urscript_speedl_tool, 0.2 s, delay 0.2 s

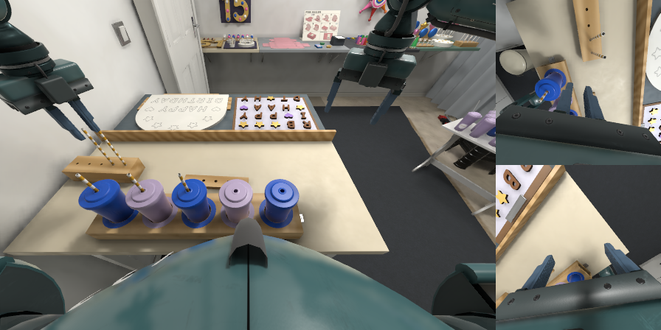R 249 212 362, -1 100 1, 86 1 -50, 94. L -353 217 296, -2 100 1, 44 0 90, 22. Base. Head 0 48. Camera 1296, 0 74 67, 100 0 0

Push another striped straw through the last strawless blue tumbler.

speedl(in_tool([0.000, 0.000, 0.000, 0.00, 0.00, 0.00]), a=5) # right
rq_move(36) # right
speedl(in_tool([0.190, 0.010, 0.009, -0.03, -0.04, 0.57]), a=5) # left
rq_move(205) # left
set_base([0.000, 0.000, 0.00])
set_head([0.00, 0.00])
